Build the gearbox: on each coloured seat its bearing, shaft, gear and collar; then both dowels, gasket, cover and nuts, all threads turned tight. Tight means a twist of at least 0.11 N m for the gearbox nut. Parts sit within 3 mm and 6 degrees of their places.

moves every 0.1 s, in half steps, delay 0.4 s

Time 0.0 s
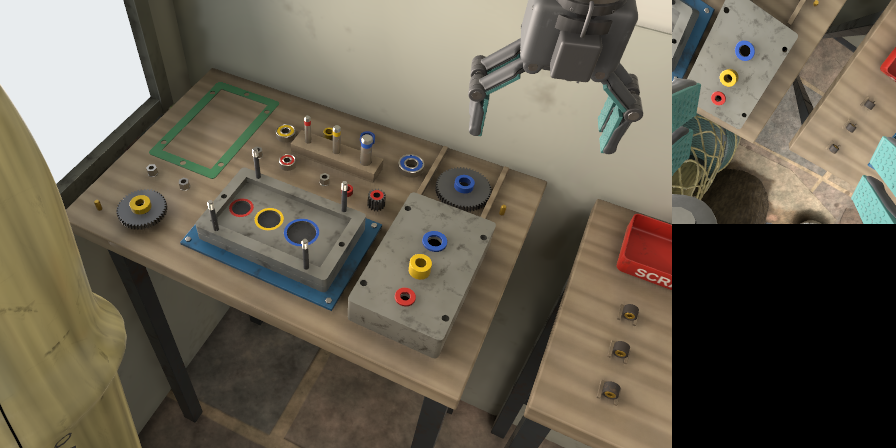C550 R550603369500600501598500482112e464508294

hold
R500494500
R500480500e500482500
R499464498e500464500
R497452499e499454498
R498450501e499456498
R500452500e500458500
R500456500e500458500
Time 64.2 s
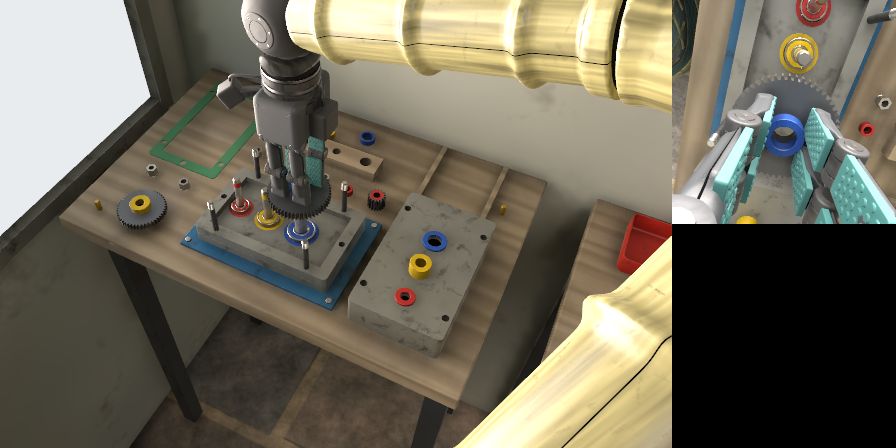C550 R487642387500600500544500590024e574549312

R500510500
R500508500
R500504500
hold
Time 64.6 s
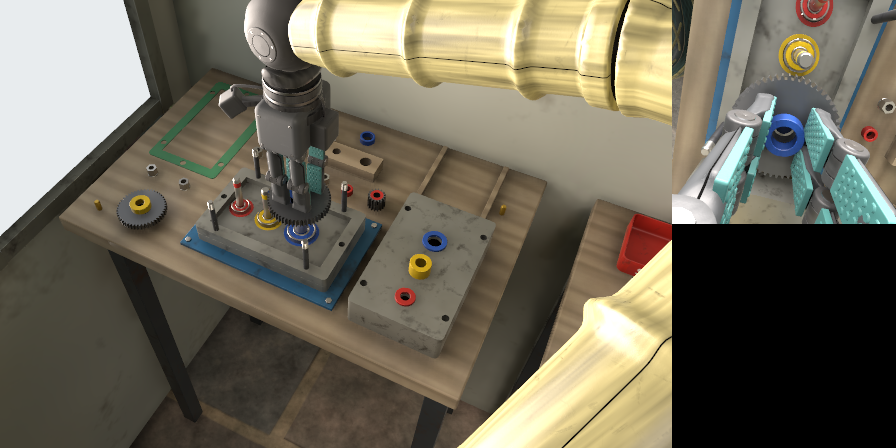C550 R487645387499600501544500590024e574551313

hold
R499514498
R498534501
R498544501e503520514
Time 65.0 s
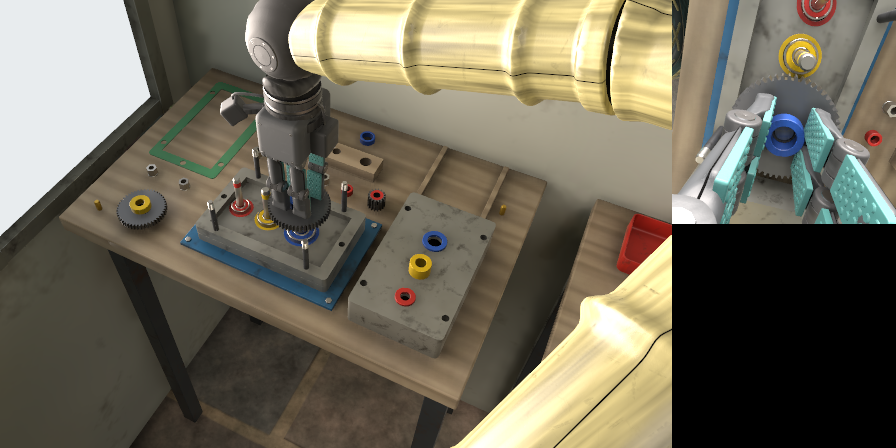C550 R487647387499600500544500590024e574552313

R498540501
R499528498
R499514498
hold
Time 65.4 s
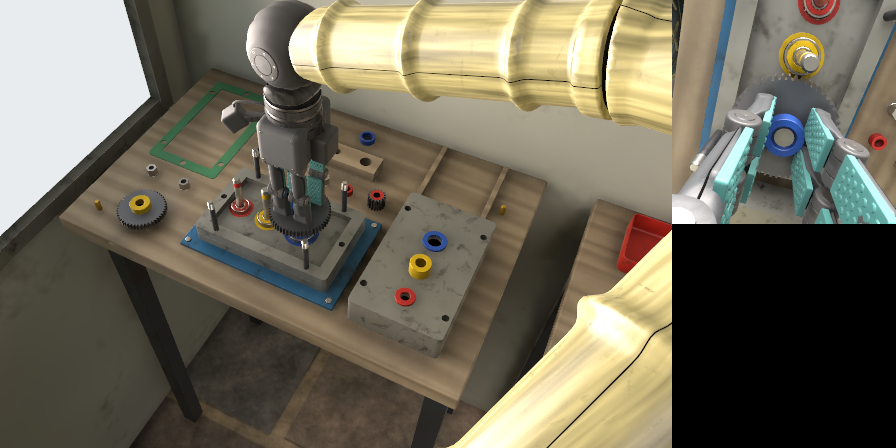C550 R487651387500600501544500590024e574553314

hold
hold
hold
R497500499500500500510
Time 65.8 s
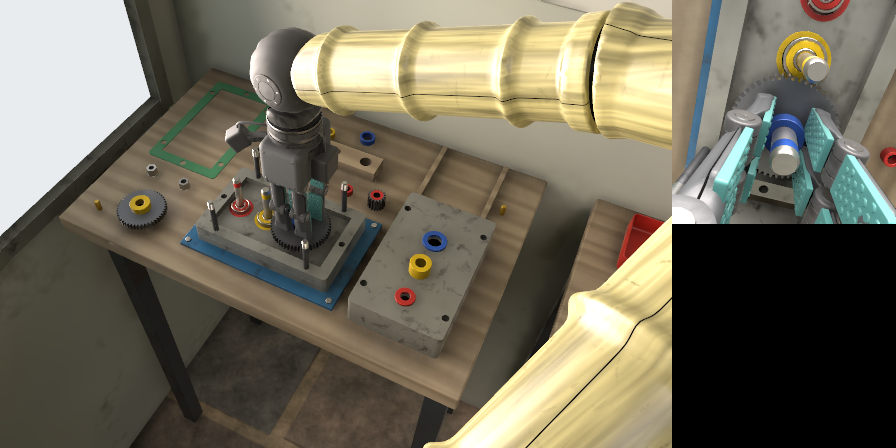C550 R487658387499600501544500590024e574556317

hold
hold
R500498500
R500496500
R500482500
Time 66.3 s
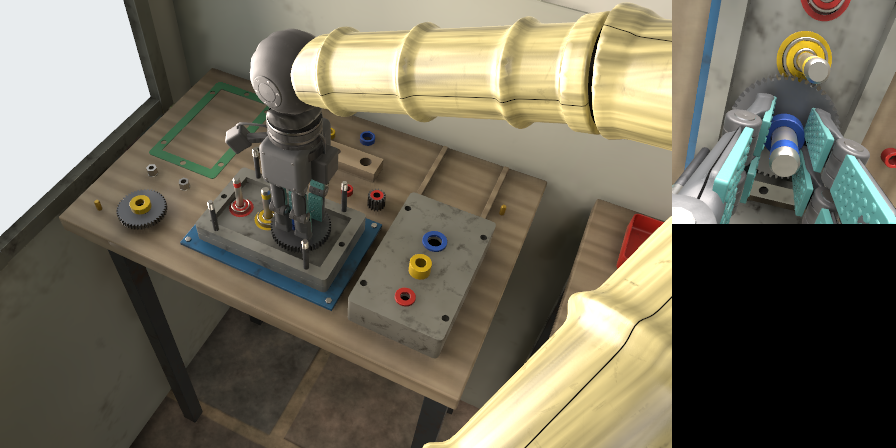C550 R487658387499600501544500590028e574556317

R501464502
R506440504e506484479
R513424513e508482474
R532428527e509486476
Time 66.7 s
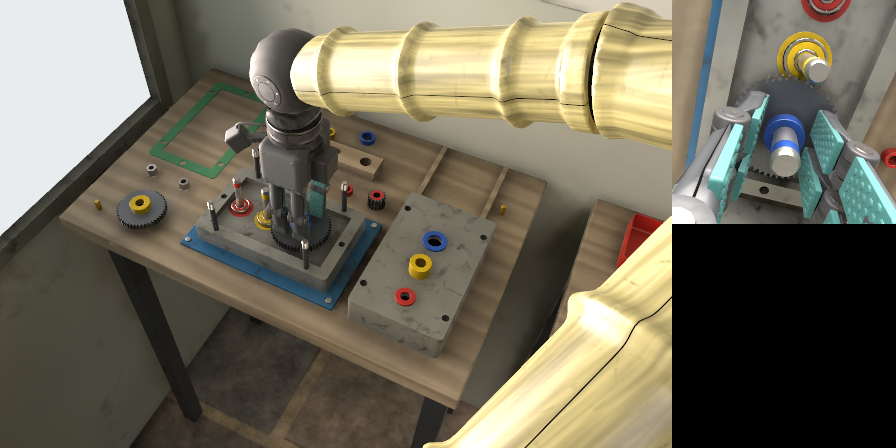C550 R487658387499600500544500590034e574555316

R551442544e511494482
R566474558e510508492
R572504564e510520503
R569530559499500498500e508530512
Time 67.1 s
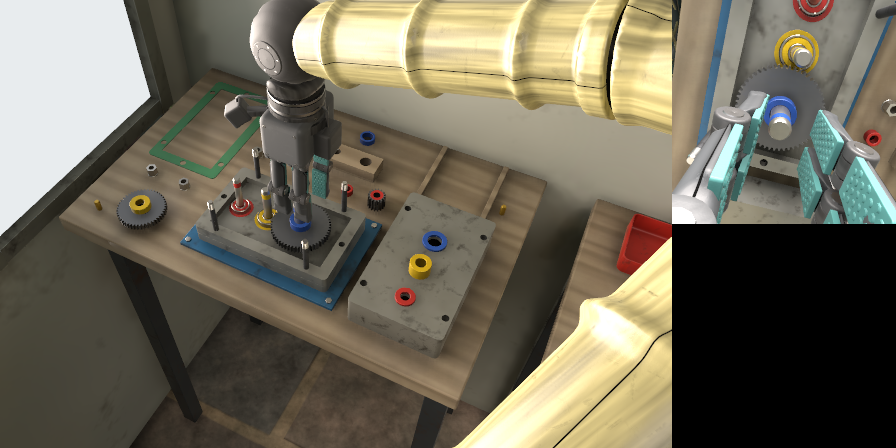C550 R489647388499600501544500590034e575552312

R559544550499498498500
R538550531
R518546517
R504538505
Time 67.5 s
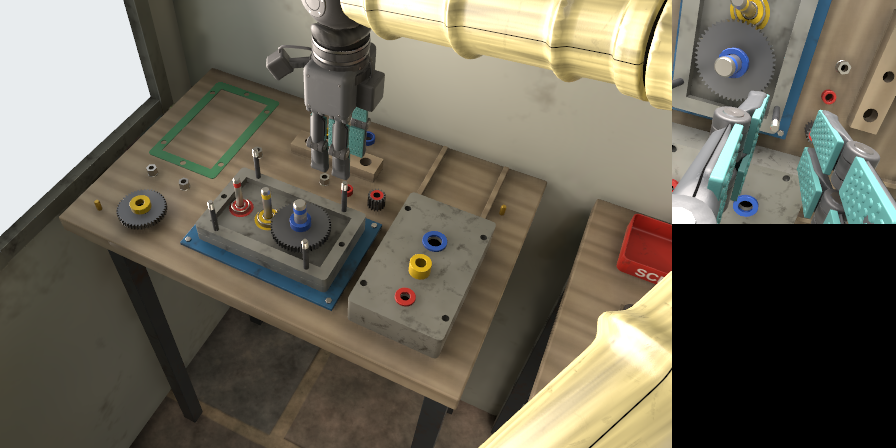C550 R502640399499600500544500590034e578553310

R498528501
R498514501
R500504500
hold
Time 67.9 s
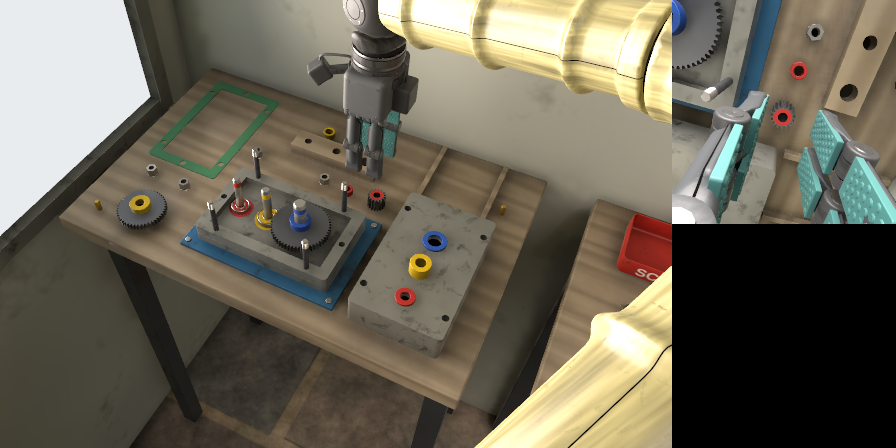C550 R512651407500600499543501590034e578559314

hold
R497532499e504518507
R497562499e503530516
R499568498e499528517
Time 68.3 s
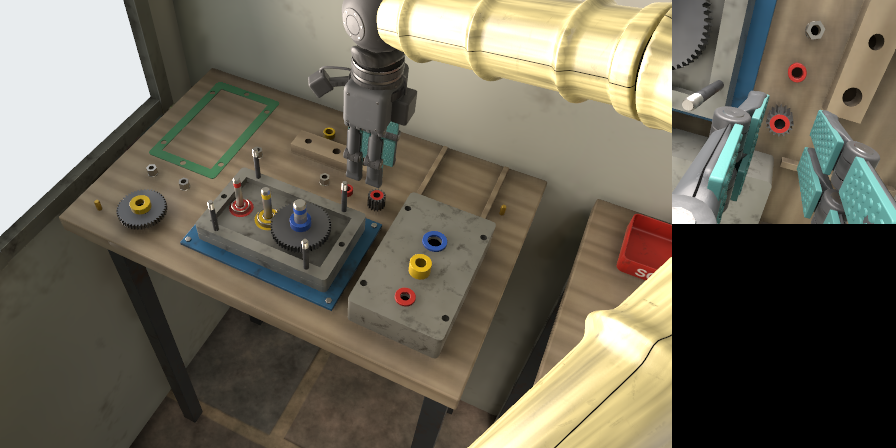C550 R511653407500600500543500590034e578560314

R500550500e498520513
R497532499e501514508
R500518500
R500508500
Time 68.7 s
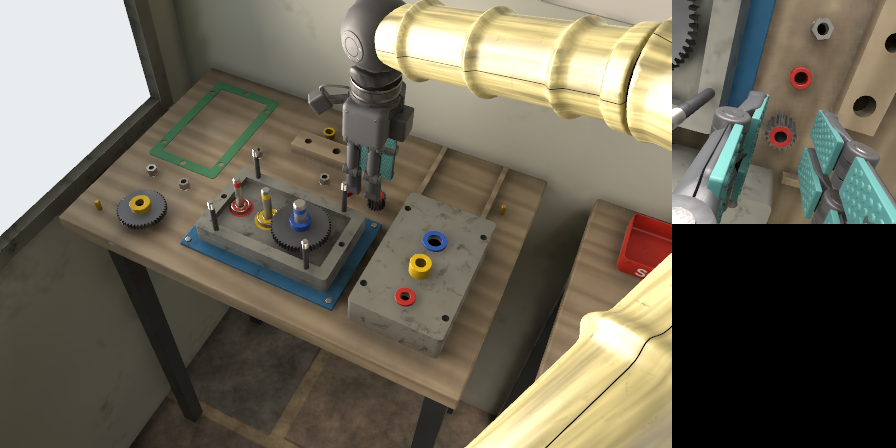C550 R511662407500600500543500590034e579563316

R500502500500502500500
R499500498500502500465
hold
hold
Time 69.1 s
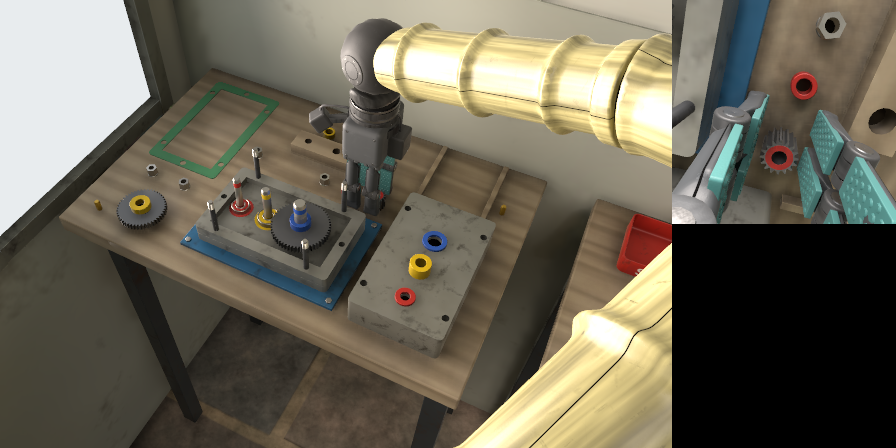C550 R511668407500600500543500590034e578566318

hold
R498498501
hold
hold
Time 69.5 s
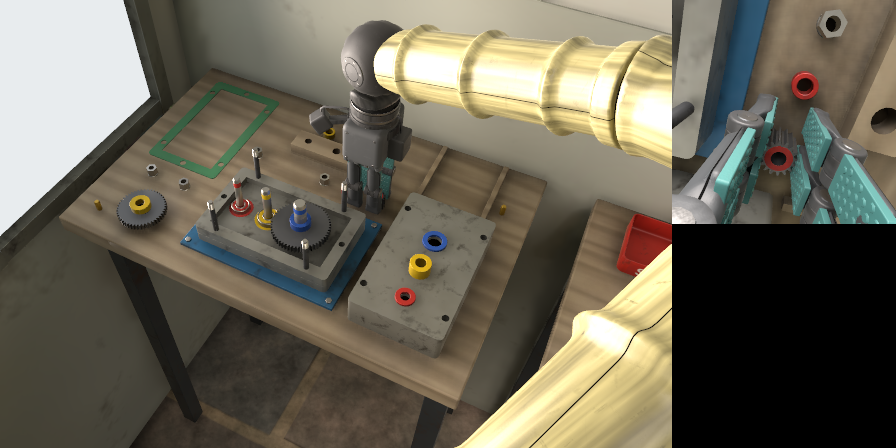C550 R511668407500600500544500590022e578566318

hold
R500482500
R497460499
R493436498e499476485
R487420498e495470487
R473410496e490462489
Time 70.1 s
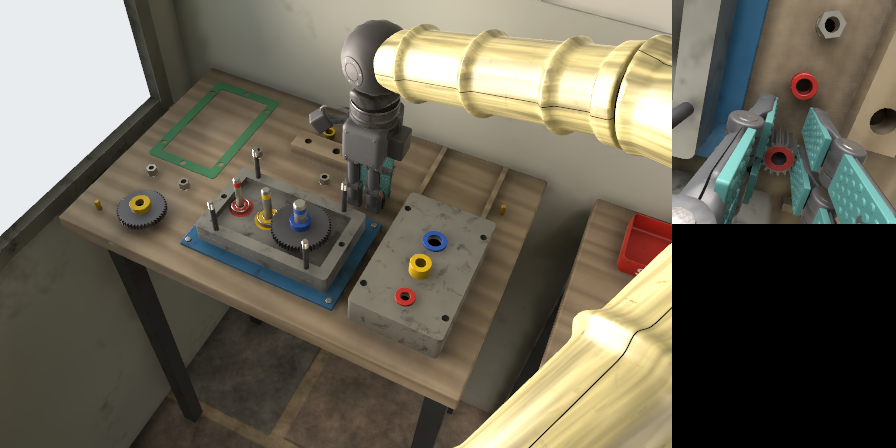C550 R511668407500600500544500590021e578566318

R458408493e482458496
R439418489e472458505
R422428488e465458514
R411448486e457462523
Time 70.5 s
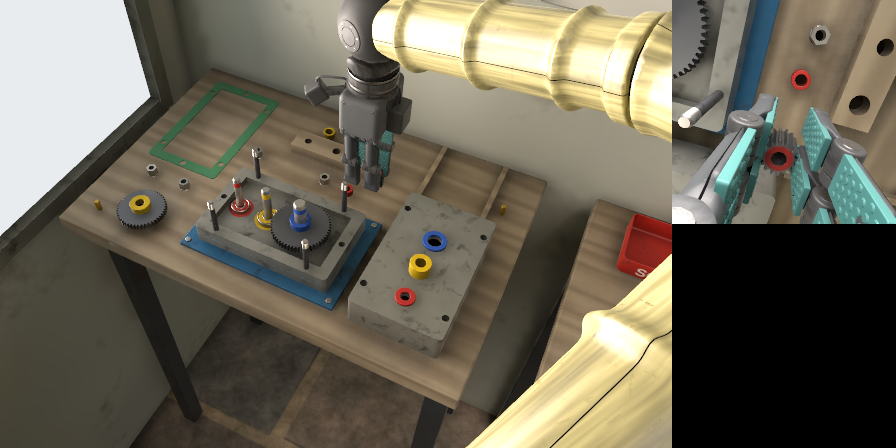C550 R510654407500600500544500590021e578561315

R401464483e451466529
R397478482e448472534
R397486484500500500500e445474538
R401502483e446482540
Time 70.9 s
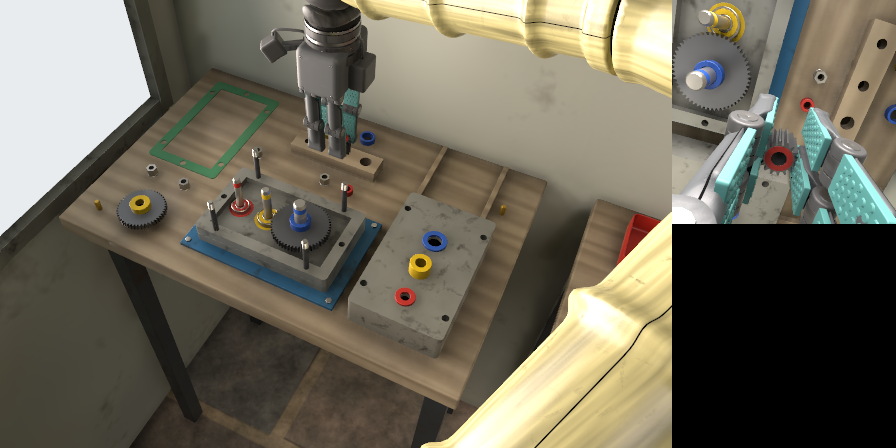C550 R493636404500600500544500590021e570550317

R412518483e450490538
R441532488e466502531
R469538496e482510523
R491536499e494514515
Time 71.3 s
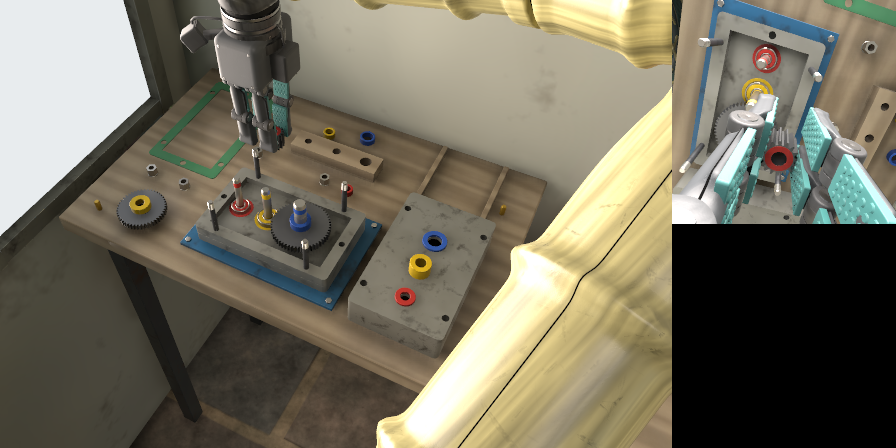C550 R474633401501600500544500590021e562545323

R497528499e499510509
hold
R500502500
hold
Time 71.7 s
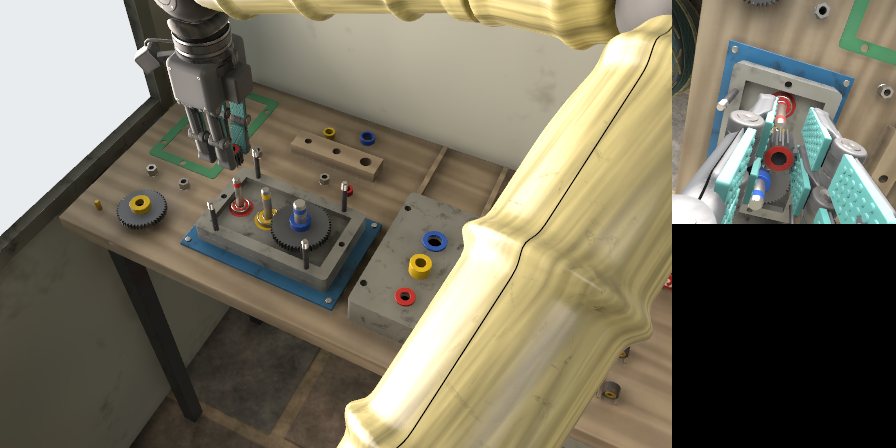C550 R463640399500600500544500590021e553545330

R500500500
R500502500
R500510500
R502518499
R500520500
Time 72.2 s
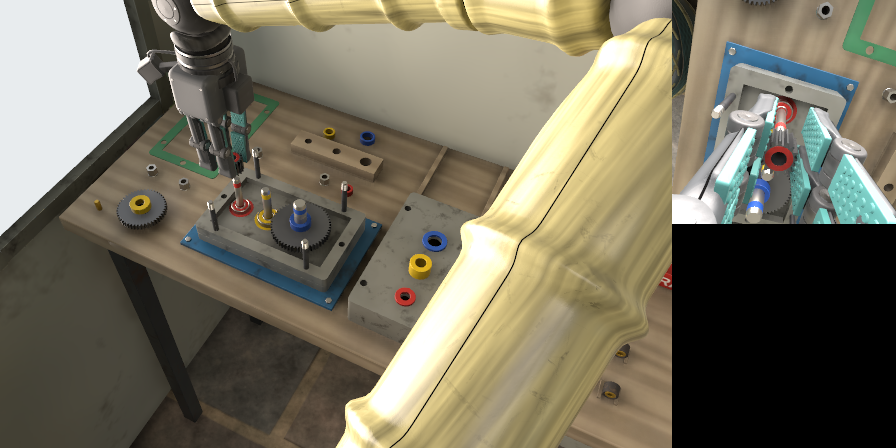C550 R463643399500600500544500590021e553546331

R500514500
R500512500
R500518500
R500530500e503516509
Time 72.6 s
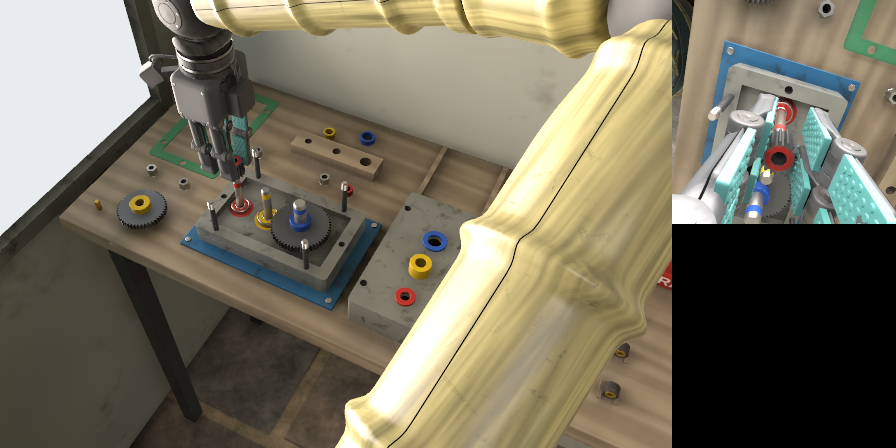C550 R463645399500600500544500590021e553547332

R500542500e501522515
R500548500e499522515
R497546499e497520516
R498534501
